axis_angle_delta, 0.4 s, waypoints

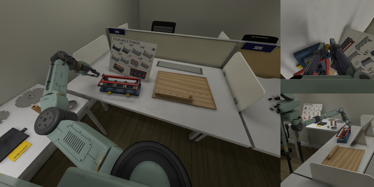R 757 486 92, 57 -24 -79, 82 4 58, 15. Base. Head 12 48. Camera 233 16 543, 65 14 -74, 21 -98 0

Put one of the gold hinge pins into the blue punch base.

position: 0.1 -0.7 -0.1; rotation: -0.88 0.00 -0.47 6.6; gripper: 1.2
base: 0.0 0.0 0.0
